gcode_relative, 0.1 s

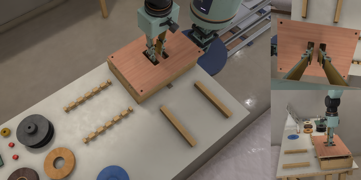R 636 194 944, 0 2 -100, 100 0 0, 23. Camera 997 595 1659, -24 -39 -89, -81 59 -4

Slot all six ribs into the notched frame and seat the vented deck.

G91 G1 X-0.4 Y-6.4 Z-3.7 A0.0 B0.0 C0.0 S0.1
